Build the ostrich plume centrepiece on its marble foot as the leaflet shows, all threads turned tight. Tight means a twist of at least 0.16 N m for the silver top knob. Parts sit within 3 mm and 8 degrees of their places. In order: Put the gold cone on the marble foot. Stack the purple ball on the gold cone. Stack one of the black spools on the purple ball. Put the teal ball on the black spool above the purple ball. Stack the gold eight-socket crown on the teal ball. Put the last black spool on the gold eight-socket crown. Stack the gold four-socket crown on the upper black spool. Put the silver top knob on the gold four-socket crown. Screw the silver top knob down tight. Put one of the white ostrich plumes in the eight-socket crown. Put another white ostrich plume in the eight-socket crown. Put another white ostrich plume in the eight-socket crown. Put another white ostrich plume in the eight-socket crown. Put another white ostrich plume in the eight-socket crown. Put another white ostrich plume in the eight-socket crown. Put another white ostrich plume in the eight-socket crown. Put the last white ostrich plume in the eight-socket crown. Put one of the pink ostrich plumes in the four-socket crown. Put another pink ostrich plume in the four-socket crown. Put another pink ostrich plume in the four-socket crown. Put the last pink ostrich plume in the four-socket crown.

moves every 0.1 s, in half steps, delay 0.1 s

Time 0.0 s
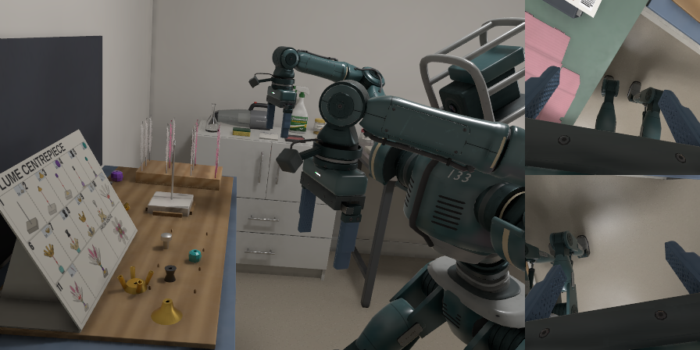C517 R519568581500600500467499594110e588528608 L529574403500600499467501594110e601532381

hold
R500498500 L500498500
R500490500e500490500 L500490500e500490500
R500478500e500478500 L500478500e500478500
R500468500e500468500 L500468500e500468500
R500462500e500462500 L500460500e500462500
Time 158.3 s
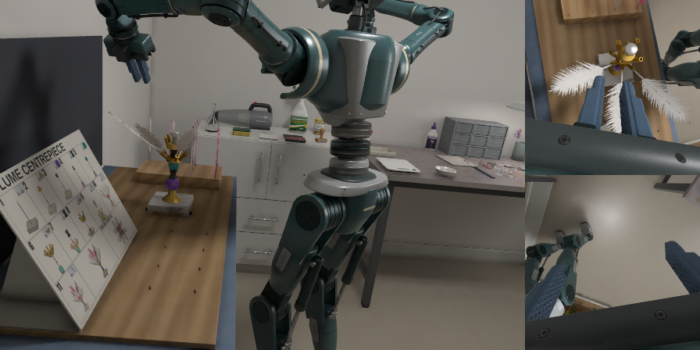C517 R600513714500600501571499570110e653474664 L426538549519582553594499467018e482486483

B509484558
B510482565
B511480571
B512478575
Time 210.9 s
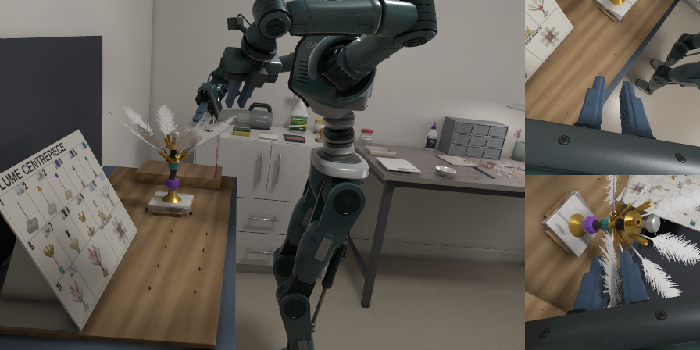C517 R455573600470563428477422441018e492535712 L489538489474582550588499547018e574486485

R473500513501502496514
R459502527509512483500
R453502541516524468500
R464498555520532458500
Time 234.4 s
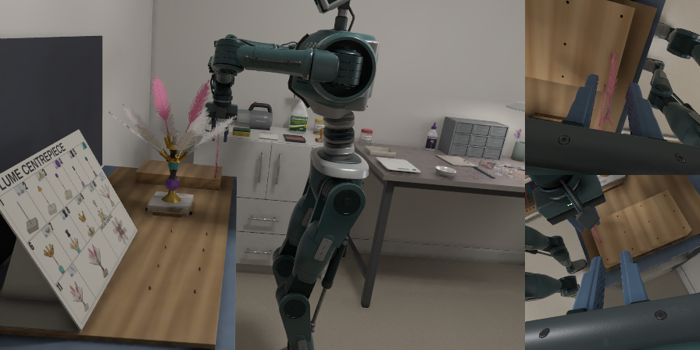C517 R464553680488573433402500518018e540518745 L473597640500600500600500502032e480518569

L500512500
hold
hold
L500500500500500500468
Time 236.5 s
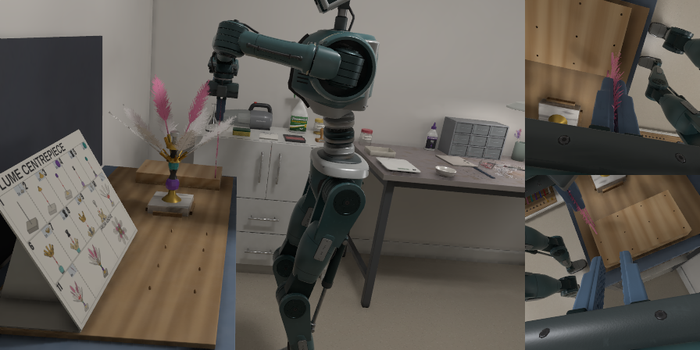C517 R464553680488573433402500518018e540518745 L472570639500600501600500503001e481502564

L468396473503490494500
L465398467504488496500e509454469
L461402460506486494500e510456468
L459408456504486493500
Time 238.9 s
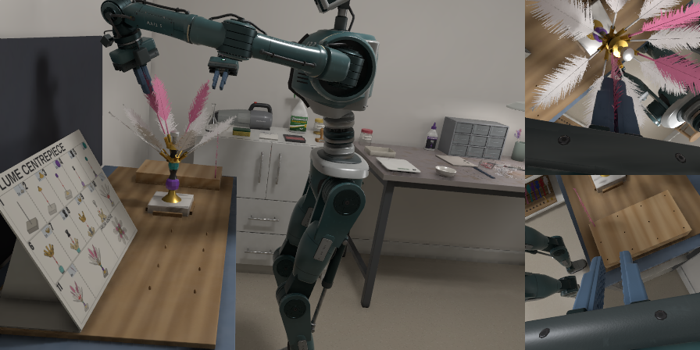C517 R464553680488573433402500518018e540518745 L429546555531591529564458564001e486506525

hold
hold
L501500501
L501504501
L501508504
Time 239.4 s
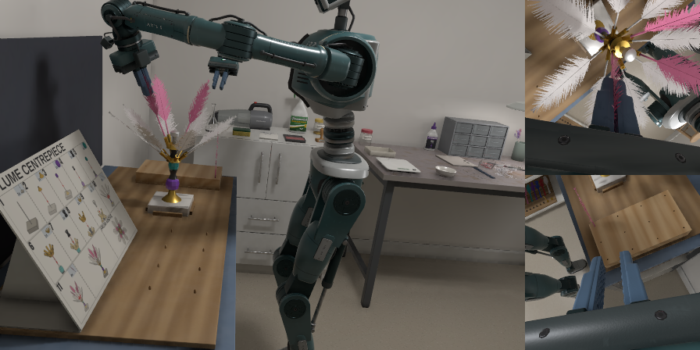C517 R464553680488573433402500518018e540518745 L429547555530591529564458564001e486506524

L501512504
L503512503
L503510503
L503510503
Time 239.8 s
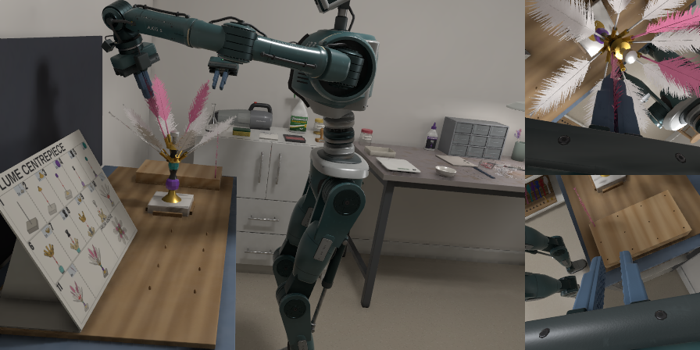C517 R464553680488573433402500518018e540518745 L429549556530591529564458564001e486507523

L503512503
L504510501
L504510501e506498492
L503510503
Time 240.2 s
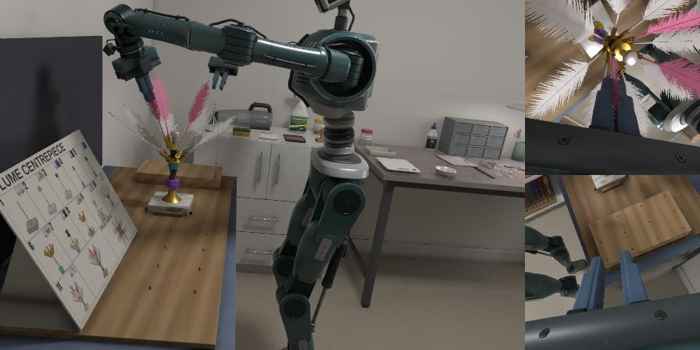C517 R464553680488573433402500518018e540518745 L430551557530591530564458564001e487508522

L503510503500500500500
L503510503
L503510503
hold
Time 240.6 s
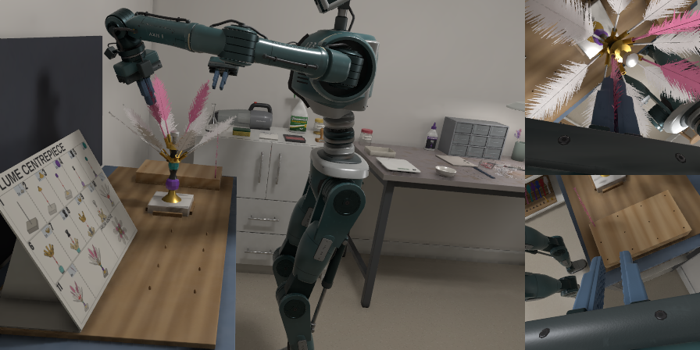C517 R464553680488573433402500518018e540518745 L431553557530590530564457564001e487508521

hold
L500502500500500500517
hold
hold
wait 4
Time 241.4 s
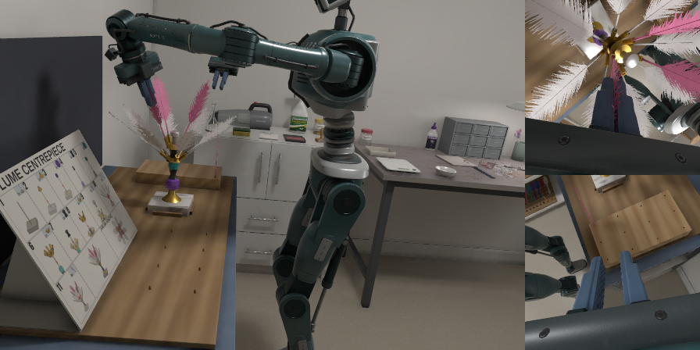C517 R464553680488573433402500518018e540518745 L431554558530590530564457564009e487509521

hold
hold
hold
L490500510
L479498524500500500514
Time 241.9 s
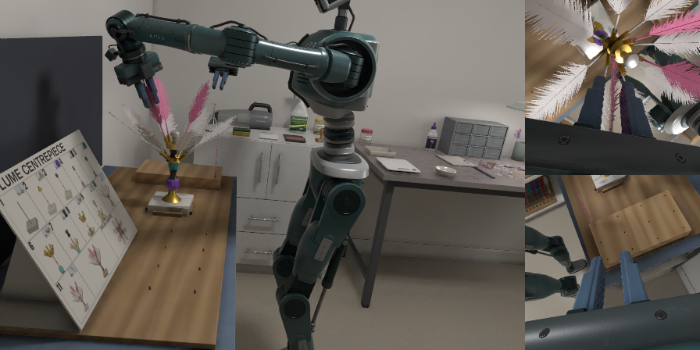C517 R464553680488573433402500518018e540518745 L431554558530591530564457564018e486509522

L473482549494506500500
L476462569489514500500
L500442579484518501500
L526430578483518503500
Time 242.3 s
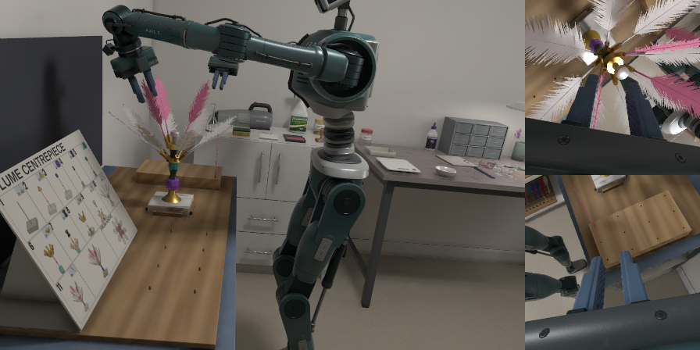C517 R464553680488573433402500518018e540518745 L426548569532592523568461562032e481504540

L545428571484520504500e508448517
L556434571487520504500e508446511
L563446575487522504500
L567458580486524506500e511454523
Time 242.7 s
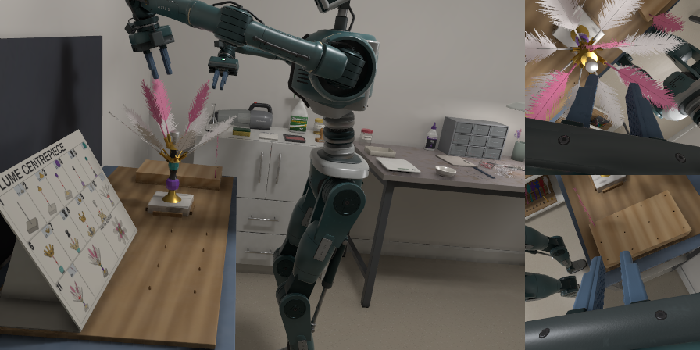C517 R464553680488573433402500518018e540518745 L437534585531595507578470555032e483494543

L570474580484524507500e511456528
L573494580486526508500e508466531
L570520580489528508500
L565542574490528510500
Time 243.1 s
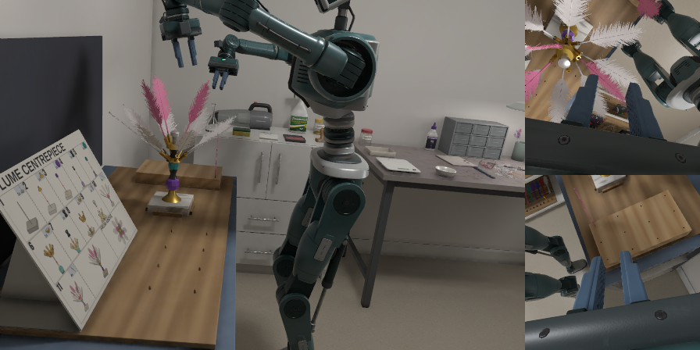C517 R464553680488573433402500518018e540518745 L452530603525596490589481541032e485487550

L559562565491526511500
L552578558494526511500
L545590551496524510500e491526531
L539598543497522508500e491528531
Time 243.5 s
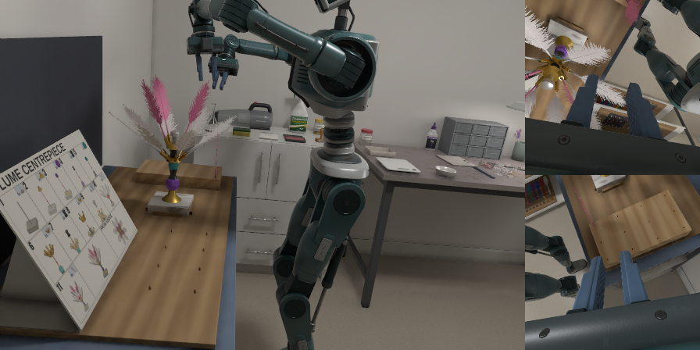C517 R464553680488573433402500518018e540518745 L465545617513597480597491523032e483490557

L534604534500522508500e491532528
L528606526500520508500e489550523
L523598520501518507500e489554517
L518584513501514507500
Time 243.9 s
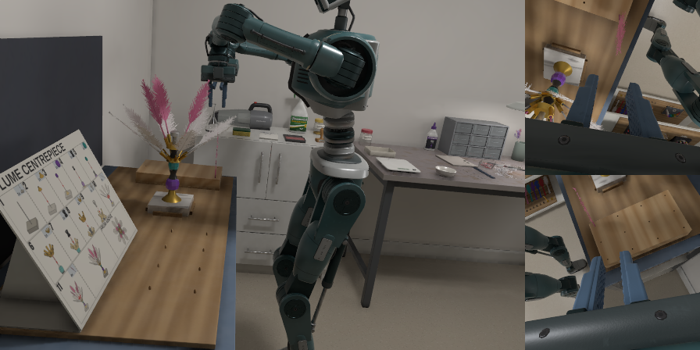C517 R464553680488573433402500518018e540518745 L471565623505597478600497509032e481497562

L510560507501508504500
L504538501
L500518500
hold
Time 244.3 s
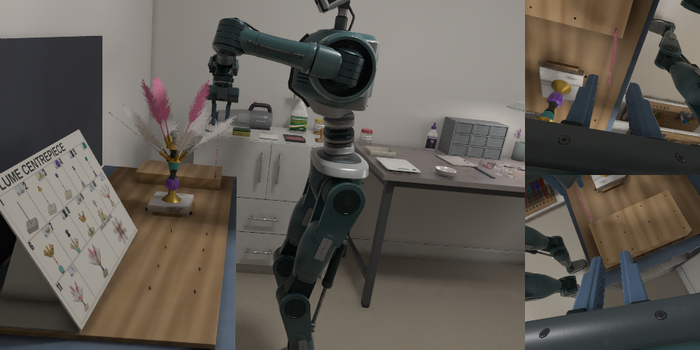C517 R464553680488573433402500518018e540518745 L474578625500598479600500502032e480505564

hold
hold
L499514499
L499532499
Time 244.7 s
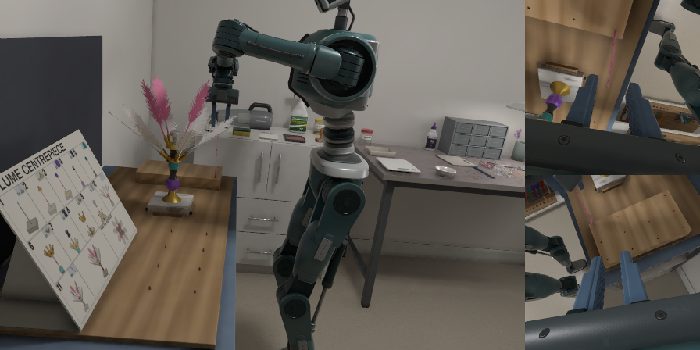C517 R464553680488573433402500518018e540518745 L474580625500598479600500502032e480505564

L500546497
L501554496
L501552496
L500546497
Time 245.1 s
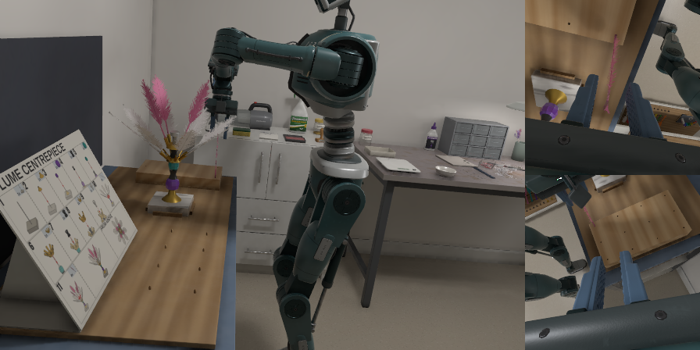C517 R464553680488573433402500518018e540518745 L474591624501598479600500502032e480512565

L500536497e500516506
L500524497e500508503
L500512497e500504503
L500504500
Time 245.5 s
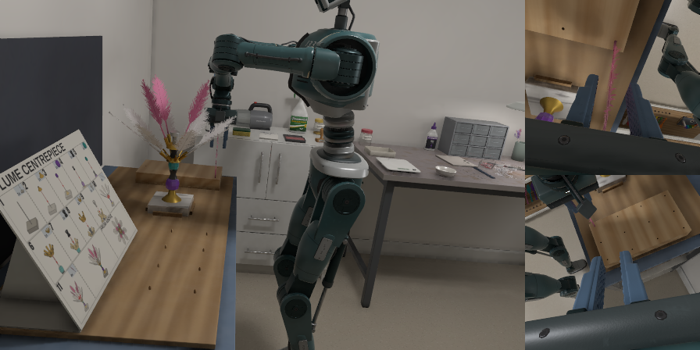C517 R464553680488573433402500518018e540517745 L474597623501598479600500502032e480515565

hold
L500500500500502500468
L500500500
L500500500500500500500
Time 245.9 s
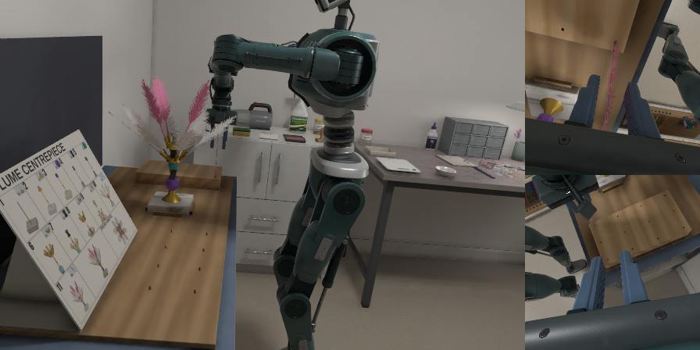C517 R464553680488573433402500518018e540517745 L474597623500598479600500501019e480515565

hold
hold
hold
hold
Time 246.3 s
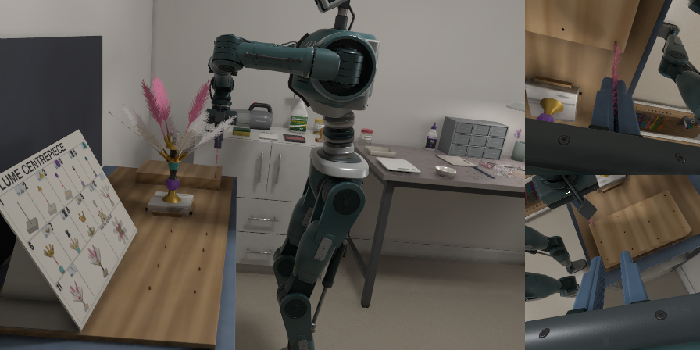C517 R464553680488573433402500518018e540517745 L474597624500598479600500502001e480515565

hold
L500486500
L500472500
L500454500
L500442500
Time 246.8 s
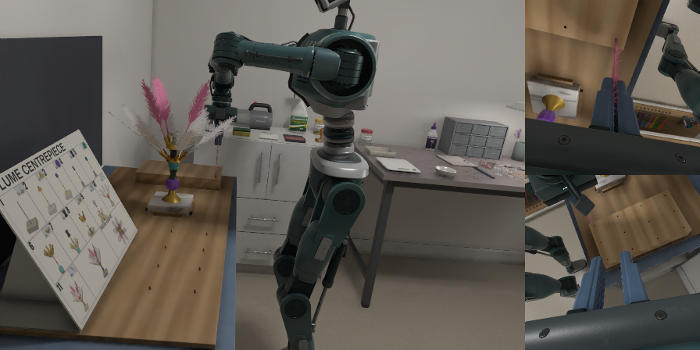C517 R464553680488573433402500518018e540517745 L474591624500598479600500502001e480512564

L500438500
L500434497e503462492
L501416487503506500500e504450479
L504398479504512501500e509438460
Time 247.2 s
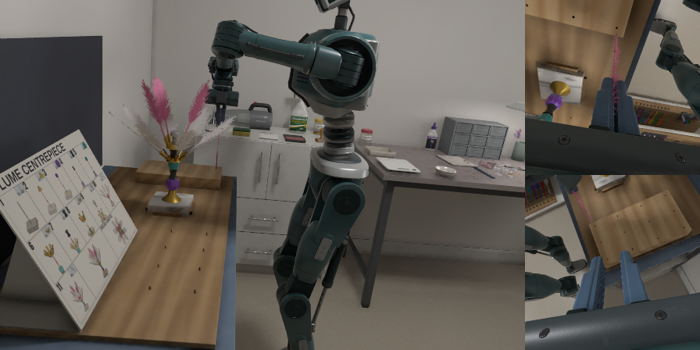C517 R464553680488573433402500518018e540517745 L474579623500598479600500501001e480506563

L509392466504514501500e512438449
L513394459504514501500e516442442
L513396453506516503500e520446435
L516398448506516503500e524450431
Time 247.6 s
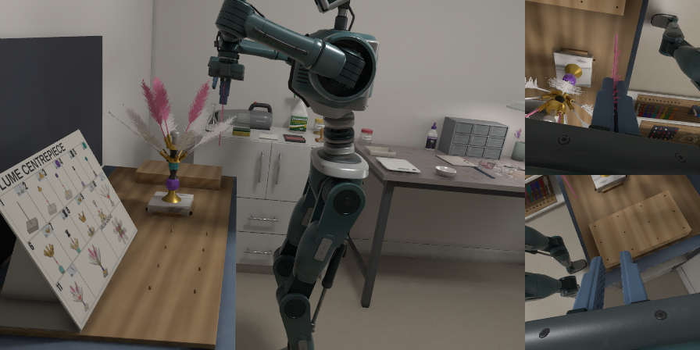C517 R464553680488573433402500518018e540518745 L476552614496599484599503489001e484490548

L519402442506518506500e530454425
L517408438507520507500e536462422
L517414429507522507500
L517420421507522510500
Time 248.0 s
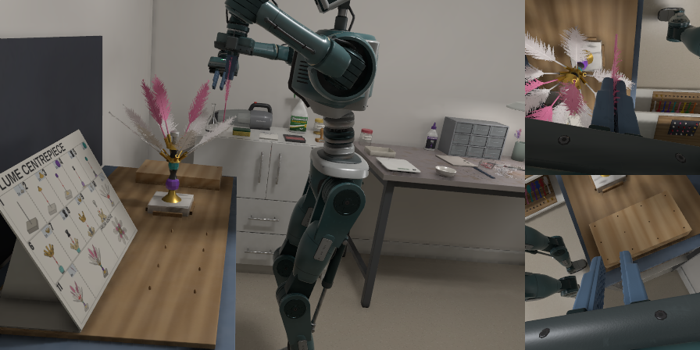C517 R464553680488573433402500518018e540518745 L479534602490599489597508476001e489482535

L512434412507526513500
L505448402508528517500
L492472395507530521500e570532386
L481494392506532523500e577552387
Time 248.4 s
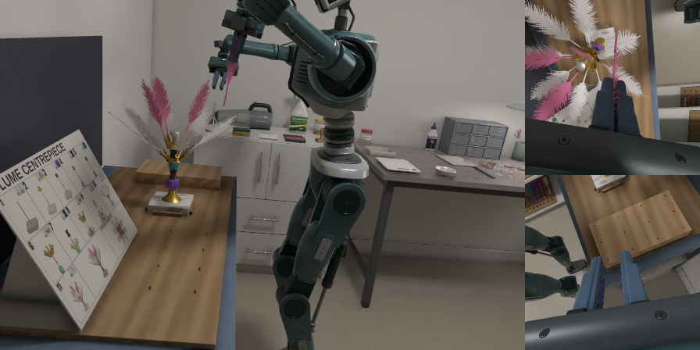C517 R464553680488573433402500518018e540518745 L481520579475597500587523456001e505484506

L467518398504530521500e578566400
L454540405503526523500
L445560422501522521500
L442572439498518518500
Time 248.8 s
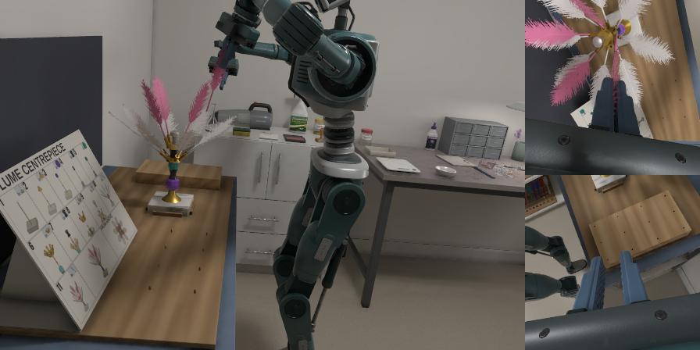C517 R464553680488573433402500518018e540518745 L471528559460591510571537440001e522500487

L449574463499512513500
L460570486500506508500
L475554500
L486534503499500501500
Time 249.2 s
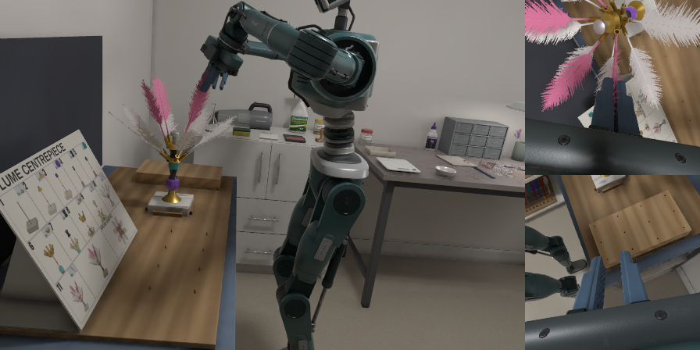C517 R464553680488573433402500518018e540518745 L463541554455588512565542436001e526507484

L494516503
L499504501500500500500
hold
hold
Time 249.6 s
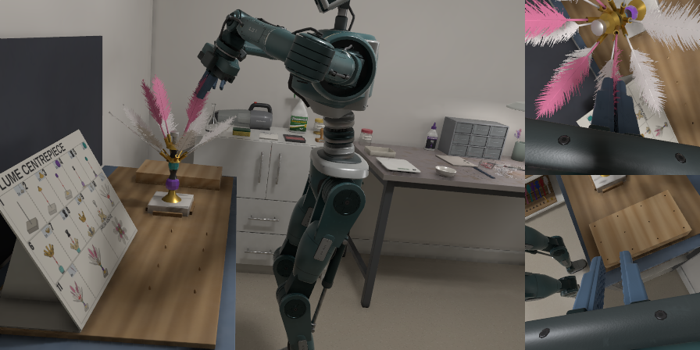C517 R464553680488573433402500518018e540518745 L462544554455588512564542436001e525509484

L499502501
L497506500
L496510501501500499500
L497510503
L497510503
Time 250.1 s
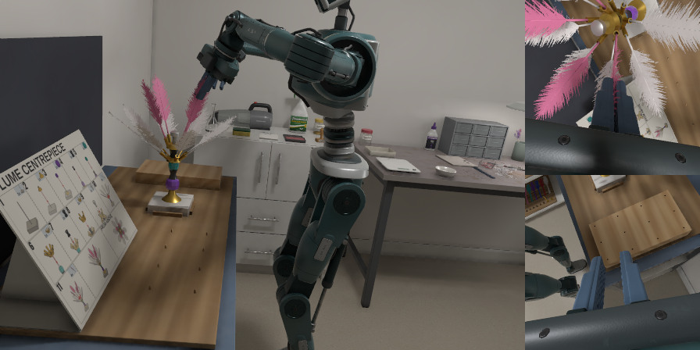C517 R464553680488573433402500518018e540518745 L461546555455589512565542436001e525509484

L497510503
L497510503
L497510503
L497510503
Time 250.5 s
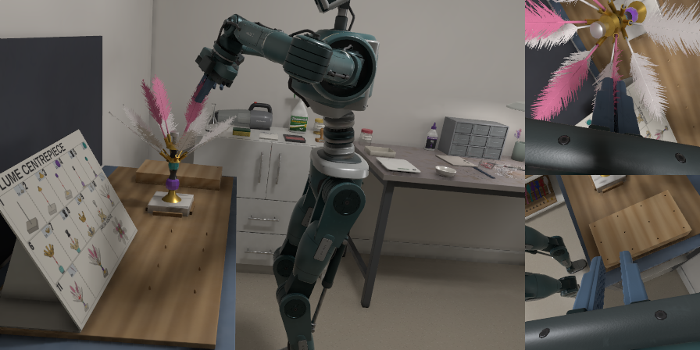C517 R464553680488573433402500518018e540518745 L461548555455589513565542436001e524510484

L497510503
L496510504
L496510504
L497510503
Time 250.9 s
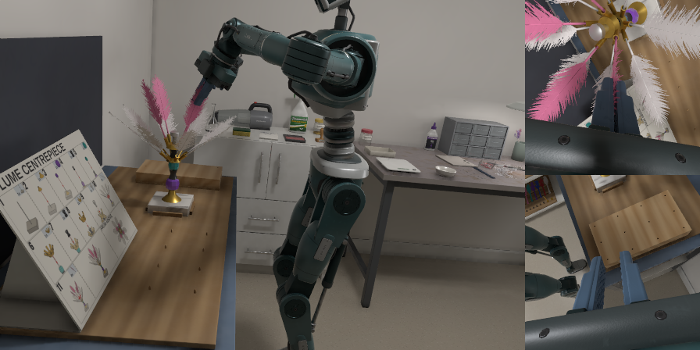C517 R464553680488573433402500518018e540518745 L460550556455588513565542436001e523510485

L497510503e497494503
L499508501
hold
L500502500
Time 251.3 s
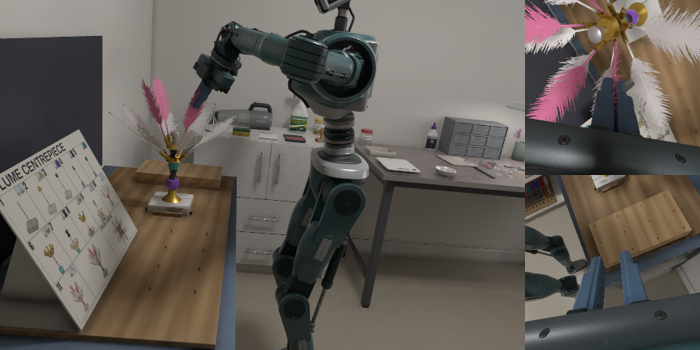C517 R464553680488573433402500518018e540518745 L459552557455588513565542436001e523510485

hold
hold
L500502500500502500517
hold
L500500500500500500500
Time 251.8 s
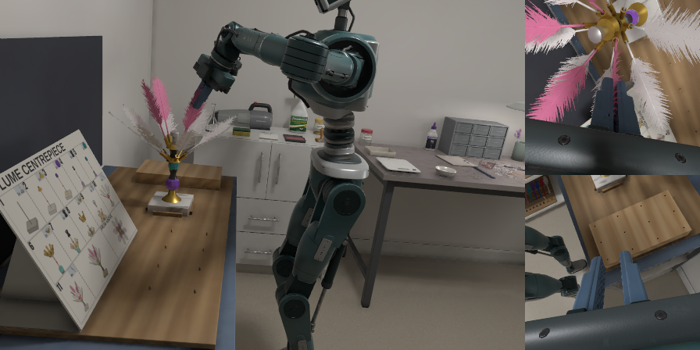C517 R464553680488573433402500518018e540518745 L459552557455588513564542436010e523510485

hold
hold
hold
L490498490
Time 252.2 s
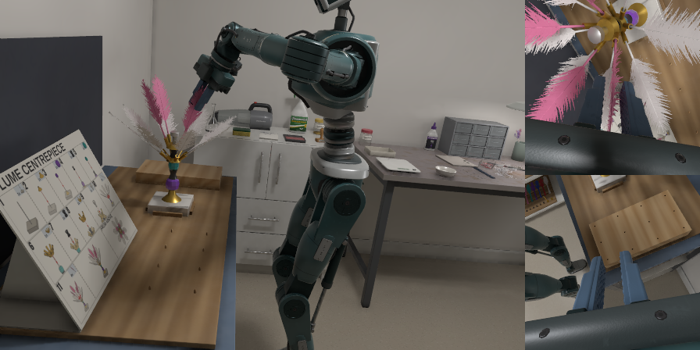C517 R464553680488573433402500518018e540518745 L459552557455588513564542436018e523510485

L480494477
L472490463
L472486452501498499500
L490478439513484493500
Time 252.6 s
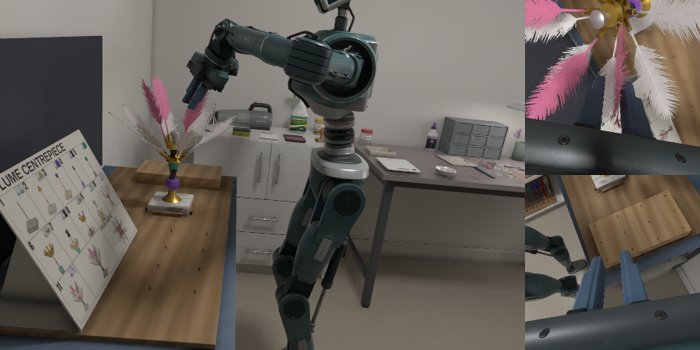C517 R464553680488573433402500518018e540518745 L454550549456589513565542436018e526510483

L513472428526470486500
L527472428533460479500
L530474434535454476500
L527478439535454473500
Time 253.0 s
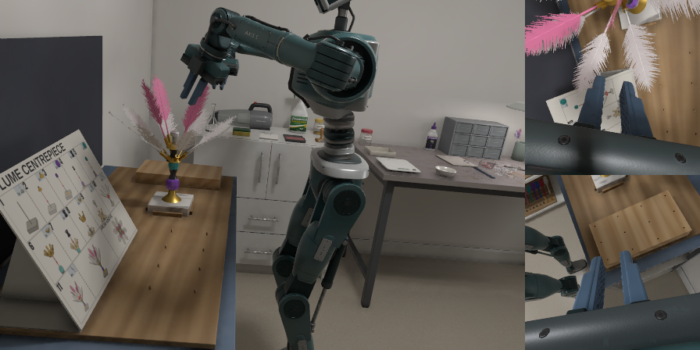C517 R464553680488573433402500518018e540518745 L459544534463590522585542467018e539512479

L529480441533454470540
L530482442531454469540
L529482444530452468540
L526484449528452466540
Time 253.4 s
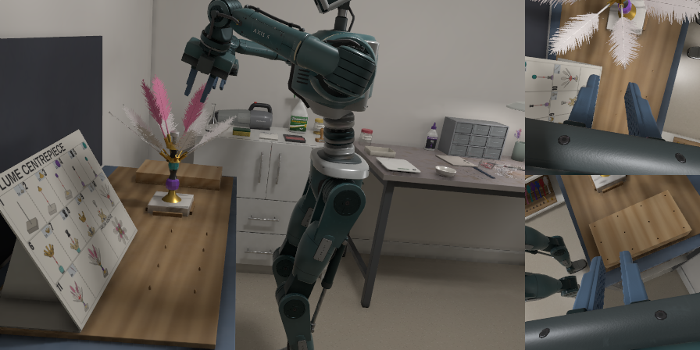C517 R464553680488573433402500518018e540518745 L465540521474591533597524509038e546513478

L523488455526456466533
L516492465519466473500
L511496475511476480500
L506498489
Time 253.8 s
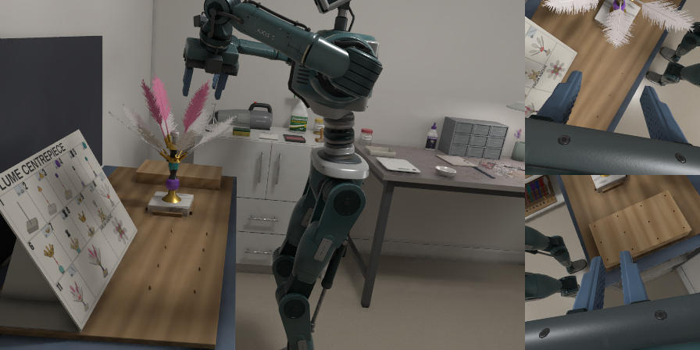C517 R464553680488573433402500518018e540518745 L469538513483590541593501537071e548513477

hold
L500500500500500500500
hold
hold
hold
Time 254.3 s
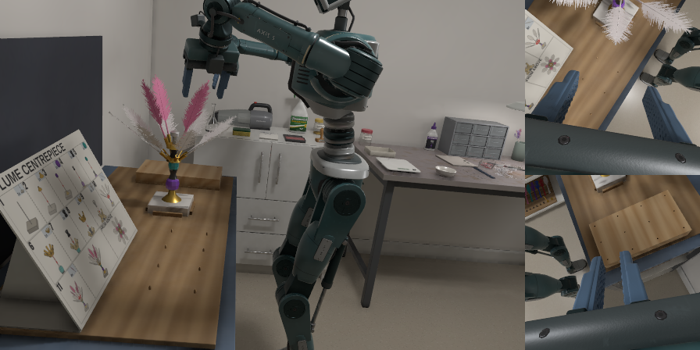C517 R464553680488573433402500518018e540518745 L469538513484590541593499538071e549513477

hold
hold
hold
hold
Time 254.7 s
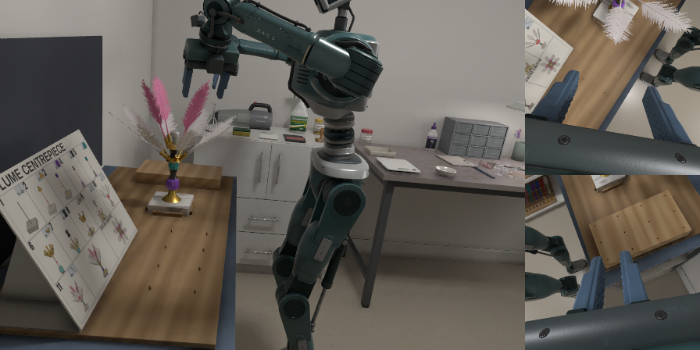C517 R464553680488573433402500518018e540518745 L469538513484590541593499538071e549513477

hold
hold
hold
hold
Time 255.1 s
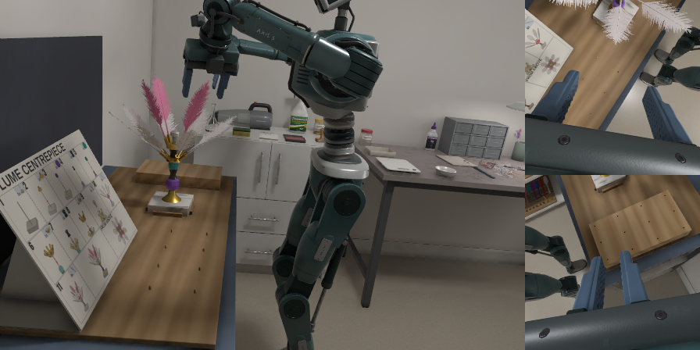C517 R464553680488573433402500518018e540518745 L469538513484590541593500538071e549513477

done
